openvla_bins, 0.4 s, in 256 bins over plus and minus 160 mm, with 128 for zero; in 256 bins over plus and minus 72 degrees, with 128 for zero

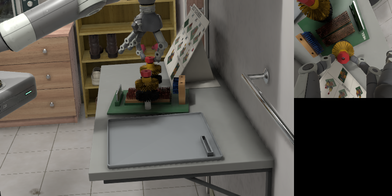R 12 -168 1948, 6 93 35, -81 -17 57, 47, tips 0 -36 176, 30 124 157, 0 34 178, -30 125 157. Camera 690, -5 -94 -35

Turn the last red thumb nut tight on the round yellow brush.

128 128 128 128 128 128 52 128 137 128 128 128 128 128 119 128 128 128 128
